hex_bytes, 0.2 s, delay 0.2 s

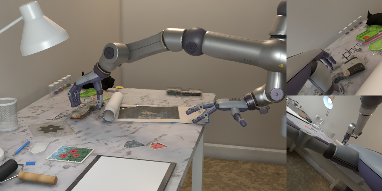R 249 569 1619, -47 88 3, -88 -47 6, 106, tips 134 1 35, 30 126 133, 5 158 122, -21 151 116. L -211 513 1749, -4 100 8, 93 6 -35, 74, tips 17 -6 137, 27 -97 138, 6 -96 138, -16 -97 134. Camera 1284, 0 26 96, 100 0 0

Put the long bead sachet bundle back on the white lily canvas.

8008008008008008000008008008008008008008008008008008008007FE80383D8008008004D3800800800800800800800800800800800800
